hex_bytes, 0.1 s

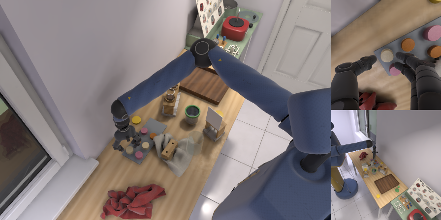R -212 1226 699, 0 100 -1, 88 0 47, 48, tips 0 -36 177, 15 35 178, -15 35 178. Base. Camera 1294, 0 79 61, 100 0 0

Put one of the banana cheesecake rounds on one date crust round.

7FC80786A800800800AE2800800800800800800800800800800800800
